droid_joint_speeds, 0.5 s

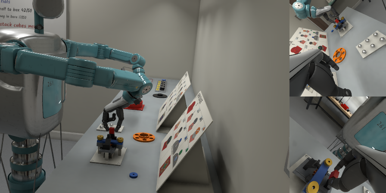R joints 96 18 -102 73 122 -100 -125, 439 -118 110, -1 -2 -100, -100 2 1, 11, tips 14 29 124, 15 65 126, 7 45 63. L joints 86 67 -84 100 109 -58 -54, 489 287 133, 8 4 -100, -24 97 2, 38, tips 15 -10 125, 15 -83 126, 6 -43 74. Torso joints 283. Base. Camera 669 -1210 533, -9 97 -24, 99 11 7

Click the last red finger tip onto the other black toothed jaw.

[0.14, 0.19, 0.08, 0.29, 0.09, -0.07, 0.15, 0.80, 0.001, -0.005, 0.000, 0.000, 0.005, 0.000, -0.002, -0.001, 0.017, 0.10, -0.68, -0.23, 0.16, -1.67, 0.13, 2.34, 0.84, 0.000, -0.018, -0.001, 0.000, 0.024, -0.001, 0.000, 0.000, 0.000, 0.000, 0.000, 0.000, 0.000]
